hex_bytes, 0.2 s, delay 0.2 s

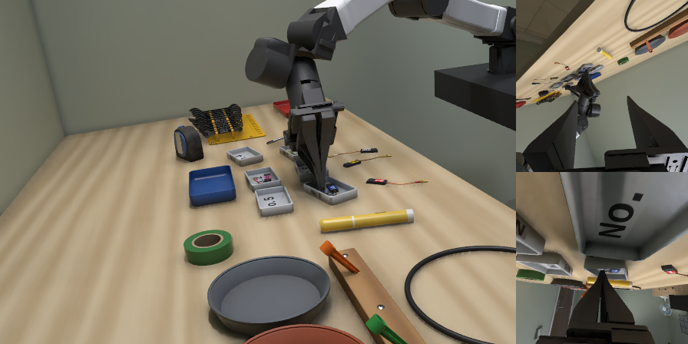R 62 289 762, 7 69 -72, 99 1 11, 0. L 330 151 613, -87 44 21, -35 -26 -90, 75. Camera 1089, -4 32 95, 99 13 0

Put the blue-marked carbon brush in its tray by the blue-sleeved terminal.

8007F48008008007BDF6E800800800800800800000
